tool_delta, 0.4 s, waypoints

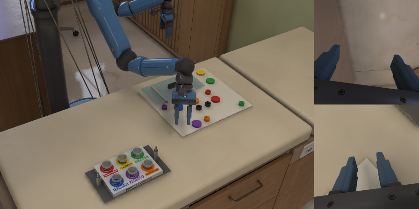R 144 1065 1194, 0 87 -50, -100 0 0, 37. L 92 1109 2012, 0 100 0, -30 0 95, 94. Base. Camera 1925, 2 63 77, 100 -4 0

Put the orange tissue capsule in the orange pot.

R421393470500500500500 L500500500 B500500500
